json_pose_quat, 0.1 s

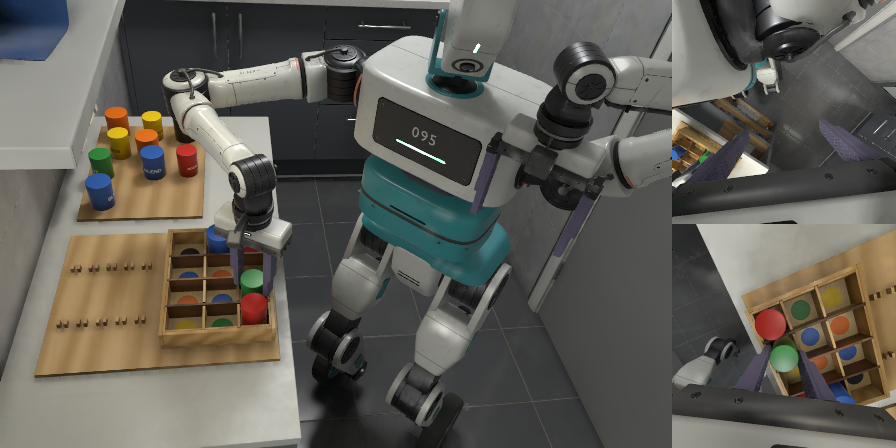R 402 -165 70, 0 0 -100, 25 -97 0, 50. L 217 215 333, 0 0 -100, 0 100 0, 128. Base. Camera 933 326 911, -62 -38 -68, -59 80 9
{"right": {"position": [0.402, -0.165, 0.070], "rotation": [0.000, 0.992, 0.128, 0.001], "gripper": 0.050}, "left": {"position": [0.217, 0.215, 0.333], "rotation": [0.001, -0.001, 1.000, -0.001], "gripper": 0.128}, "base": [0.000, 0.000, 0.000]}

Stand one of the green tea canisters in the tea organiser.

{"right": {"gripper": 0.057}}
